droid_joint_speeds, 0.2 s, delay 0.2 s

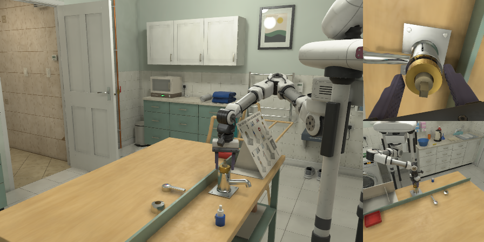R joints 27 110 -100 129 -80 69 141, 541 221 937, -1 0 -100, 68 74 0, 57. Torso joints 682. Base. Camera -361 1059 1407, 81 -55 -21, -56 -83 0

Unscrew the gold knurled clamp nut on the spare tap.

[0.00, 0.00, -0.01, -0.01, -0.01, -0.01, 0.00, 0.67, 0.000, 0.000, 0.000, 0.00]
